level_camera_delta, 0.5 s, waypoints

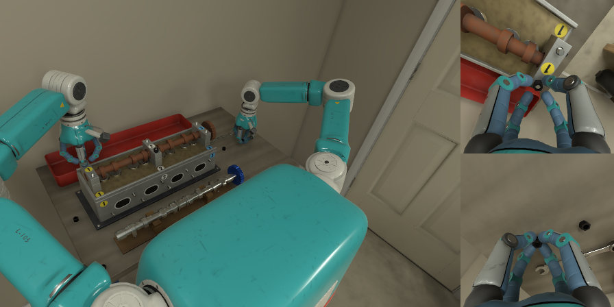R 136 695 925, 0 100 0, -84 0 54, 11, tips 0 -11 124, 11 0 123, 0 13 123, -12 0 123. L -333 563 593, -1 100 0, 41 0 -91, 23, tips 0 18 123, 18 0 123, 0 -18 123, -18 0 123. Base. Camera 732, 8 64 76, 99 -12 0

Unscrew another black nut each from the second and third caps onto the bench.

R504526503500509500489t500507497i495500498m499493497r507500496 L500504499500500500499t500501500i500500500m500500500r500500500 B500500500
